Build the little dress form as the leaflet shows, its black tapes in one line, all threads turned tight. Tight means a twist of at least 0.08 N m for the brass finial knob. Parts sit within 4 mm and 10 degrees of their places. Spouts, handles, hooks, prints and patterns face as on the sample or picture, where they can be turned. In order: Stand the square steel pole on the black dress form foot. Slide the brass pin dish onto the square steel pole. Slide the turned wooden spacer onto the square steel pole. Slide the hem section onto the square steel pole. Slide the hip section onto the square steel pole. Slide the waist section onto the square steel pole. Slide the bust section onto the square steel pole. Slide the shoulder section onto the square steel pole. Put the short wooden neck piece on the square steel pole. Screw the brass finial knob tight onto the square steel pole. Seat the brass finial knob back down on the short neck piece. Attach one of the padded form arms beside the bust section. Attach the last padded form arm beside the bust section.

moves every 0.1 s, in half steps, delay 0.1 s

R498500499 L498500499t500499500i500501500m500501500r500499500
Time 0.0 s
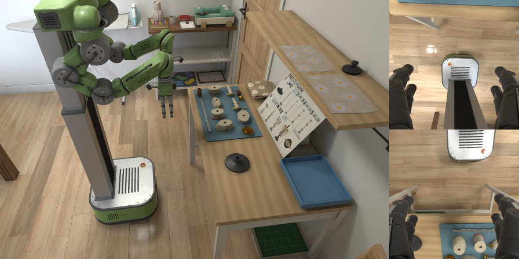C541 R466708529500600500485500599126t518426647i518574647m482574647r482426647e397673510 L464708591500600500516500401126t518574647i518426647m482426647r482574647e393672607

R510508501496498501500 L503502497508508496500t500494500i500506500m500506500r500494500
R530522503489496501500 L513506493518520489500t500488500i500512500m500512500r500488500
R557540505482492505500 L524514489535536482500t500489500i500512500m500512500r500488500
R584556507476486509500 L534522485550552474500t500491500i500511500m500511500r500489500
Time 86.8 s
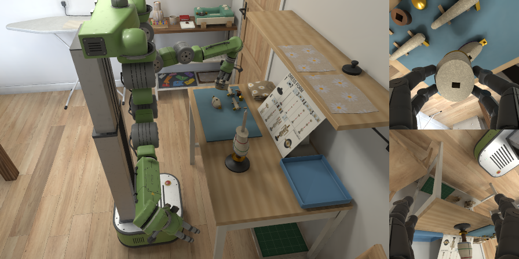C541 R488731381530586542426494566126t518426647i518574647m482574647r482426647e457667430 L546723610478598501451490413055t519535646i518464647m482466647r482535647e486661585

L528454412487578494500
L526454410487578494500
L526452410488578492500
L524452411490580493500
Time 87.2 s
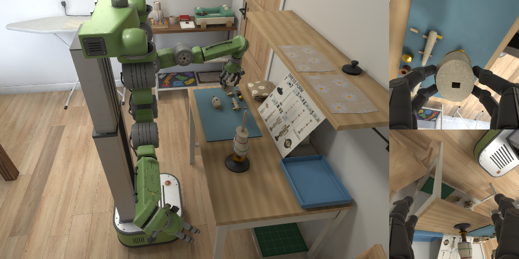C541 R488731381530586542426494566126t518426647i518574647m482574647r482426647e457667430 L552713591485599504411488455055t519535646i518464647m482466647r482535647e486659576

L521452412490578493500
L521450412490578493500
L520450410490578493500
L518450409490580493500
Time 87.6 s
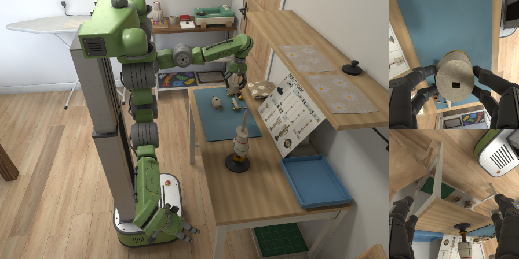C541 R488731381530586542426494566126t518426647i518574647m482574647r482426647e457667430 L557703572492600504401492512055t519535646i518464647m482466647r482535647e486657569

L516450411488578492500
L513448412488578490500e507476471
L511448411491578489500e506474468
L509446411491578489500e508474469
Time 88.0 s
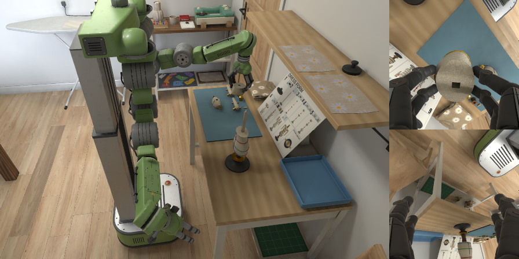C541 R488731381530586542425494566126t518426647i518574647m482574647r482426647e457667430 L561692552500600499424501565055t519535646i518464647m482466647r482535647e488653562

L505448411491580489500e510478469
L504446413492580487500e512482470
L502446413492578487500e510480469
L498446413492578487500e510476469
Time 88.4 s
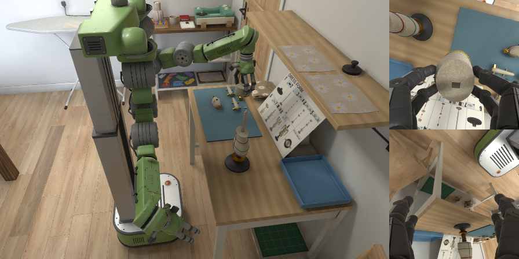C541 R488731381530586542426494566126t518426647i518574647m482574647r482426647e457667430 L563682533506599492472510596055t519535646i518464647m482466647r482535647e489649555

L496446413492578485500e512478470
Re501504498 L492450413492578485500e508474469
L490450413492578485500e512472468
L488452412492578485500e515476467
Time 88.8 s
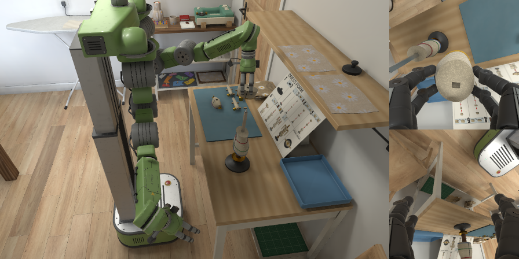C541 R488731381530586542426494566126t518426647i518574647m482574647r482426647e457667430 L562671513508598482529515595055t519535646i518464647m482466647r482535647e491644549

L485456414494578486500e516480463
Re501502498 L483460415496580486500e512470462
L478464418498580487500
L475472421500576487500
